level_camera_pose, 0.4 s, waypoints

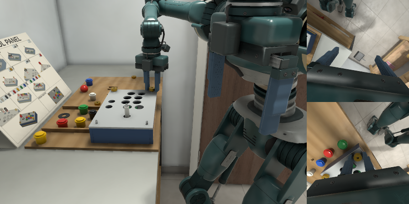R -8 319 817, 0 100 0, 90 0 -44, 29. L 119 146 303, 0 100 0, 32 0 -95, 110. Base. Camera 401, -1 42 91, 100 1 0
R498580454500600500590500456029 L530536326500600500532500405110 B500500500

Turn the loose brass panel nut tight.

R498580454500600500590500456013
